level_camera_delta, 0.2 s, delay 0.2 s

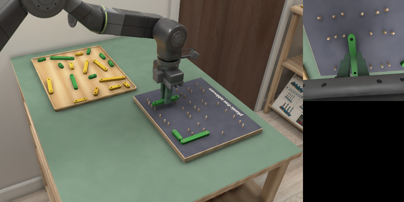R 67 600 837, 0 100 0, 47 0 -88, 13. Base. Camera 654, 2 59 81, 100 -3 0

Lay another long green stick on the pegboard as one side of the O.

R500507500500500500487
